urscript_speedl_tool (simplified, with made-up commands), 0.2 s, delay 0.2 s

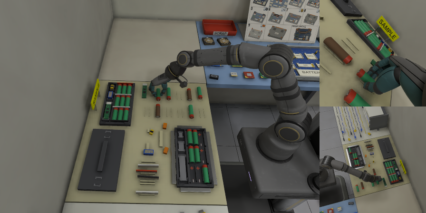R 21 742 700, 0 100 0, -100 0 2, 14, tips 12 26 105, 20 53 106, 5 54 105. Base. Camera 1558, 3 76 64, 100 -4 0

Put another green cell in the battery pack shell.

speedl(in_tool([0.007, -0.006, -0.086, 0.00, 0.00, 0.11]), a=5)
rq_move(255)
set_thumb([0.000, 0.000, 0.000])
set_index([0.000, -0.005, -0.002])
set_middle([0.000, 0.000, 0.000])
set_base([0.000, 0.000, 0.00])
